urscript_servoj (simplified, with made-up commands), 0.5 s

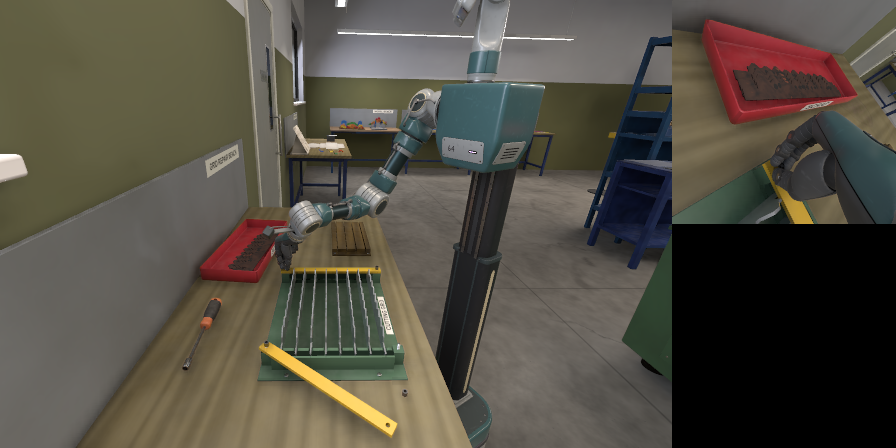R joints 24 13 -24 81 -17 -106 98, 539 -229 58, 0 -1 -100, 9 -100 1, 0, tips 13 39 124, 23 52 125, 6 55 125, -10 42 56, -22 42 51. Torso joints 878. Base. Camera 841 584 553, -48 -79 -38, -86 51 2
servoj([0.4141, 0.2212, -0.4190, 1.4125, -0.3003, -1.8504, 1.7071])
rq_move(255)
set_thumb([0.013, 0.039, 0.124])
set_index([0.023, 0.052, 0.125])
set_middle([0.006, 0.055, 0.125])
set_ring([-0.010, 0.042, 0.056])
set_little([-0.022, 0.042, 0.051])
set_torso([0.878])
set_base([0.000, 0.000, 0.0000])

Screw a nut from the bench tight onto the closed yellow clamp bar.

servoj([0.4264, 0.2242, -0.4311, 1.3971, -0.2885, -1.8685, 1.7309])
set_thumb([0.016, 0.045, 0.122])
set_index([0.023, 0.050, 0.124])
set_middle([0.006, 0.052, 0.124])
set_ring([-0.011, 0.043, 0.056])
set_little([-0.021, 0.041, 0.051])
set_base([0.000, 0.000, -0.0004])
